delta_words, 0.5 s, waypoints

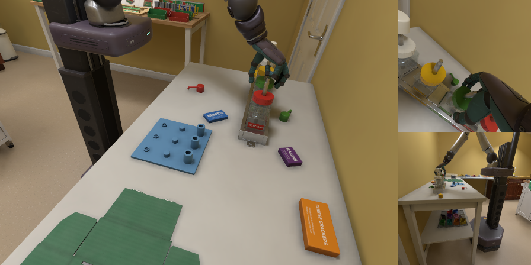R 231 293 640, -1 100 -1, 98 1 -19, 66, tips 15 6 124, 24 88 125, 6 87 126, -10 41 66, -21 39 59. Base. Camera 1289, 4 63 78, 100 -7 0

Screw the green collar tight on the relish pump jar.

R right 1 up 2 near 1 ccw 57 open 1t500500500i500501500m500501500r500500500l500500500 B500500500
